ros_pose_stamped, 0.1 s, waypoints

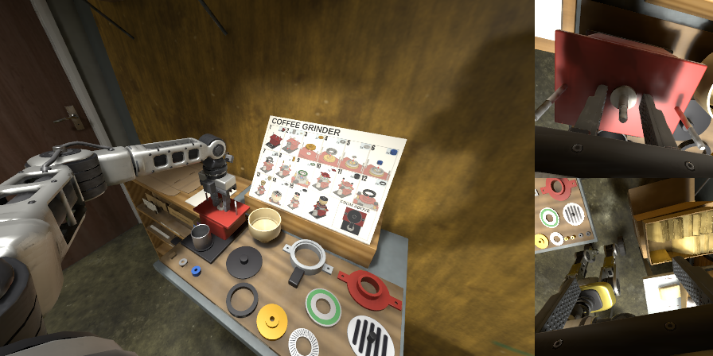R 300 -279 542, 0 0 -100, 0 -100 0, 110. L 475 432 119, 0 0 -100, -4 -100 0, 39. Base. Camera 117 45 551, 73 43 -54, 51 -86 0
right_pose: {position: {x: 0.3003, y: -0.2788, z: 0.5416}, orientation: {x: -1.000, y: 0.000, z: 0.000, w: 0.000}}
right_gripper: {position: 0.1100}
left_pose: {position: {x: 0.4754, y: 0.4324, z: 0.1190}, orientation: {x: 1.000, y: -0.019, z: 0.001, w: 0.000}}
left_gripper: {position: 0.0391}
base: {forward: 0.0000, left: 0.0000, turn_left: 0.000}

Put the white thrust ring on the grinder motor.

right_pose: {position: {x: 0.3004, y: -0.2787, z: 0.5416}, orientation: {x: -1.000, y: 0.000, z: 0.000, w: 0.000}}
left_pose: {position: {x: 0.4728, y: 0.4288, z: 0.1683}, orientation: {x: 1.000, y: -0.015, z: 0.000, w: 0.001}}
left_gripper: {position: 0.0393}
base: {forward: 0.0000, left: -0.0001, turn_left: 0.000}
